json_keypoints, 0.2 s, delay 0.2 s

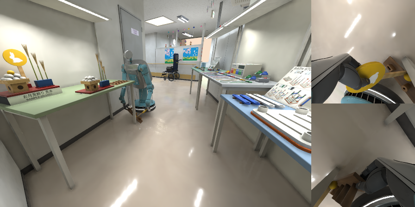R 356 -9 226, -38 75 -54, 14 -53 -84, 6, tips 14 33 125, 20 53 126, 4 55 126. L 256 328 277, -14 -87 -48, 43 -49 76, 4, tips 15 -35 124, 21 -53 126, 4 -54 125. Base. Camera 1389 1541 1036, -70 -62 -37, -66 75 -1
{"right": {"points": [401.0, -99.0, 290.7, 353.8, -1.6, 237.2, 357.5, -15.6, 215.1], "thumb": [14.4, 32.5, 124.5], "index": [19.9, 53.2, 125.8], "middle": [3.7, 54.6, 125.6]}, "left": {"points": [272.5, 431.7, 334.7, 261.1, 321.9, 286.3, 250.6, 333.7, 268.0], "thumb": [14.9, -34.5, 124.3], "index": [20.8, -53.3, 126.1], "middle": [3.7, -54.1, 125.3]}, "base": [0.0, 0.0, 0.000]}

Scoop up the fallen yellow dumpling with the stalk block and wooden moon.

{"right": {"points": [399.1, -93.3, 292.4, 351.8, 2.3, 236.5, 354.8, -8.1, 219.7], "thumb": [19.4, 67.6, 107.5], "index": [19.6, 31.4, 115.5], "middle": [4.9, 44.8, 120.4]}, "left": {"points": [272.7, 432.3, 340.4, 260.2, 323.1, 291.1, 251.4, 332.8, 276.0], "thumb": [15.4, -50.5, 118.7], "index": [20.1, -43.5, 122.4], "middle": [4.1, -50.3, 123.7]}}
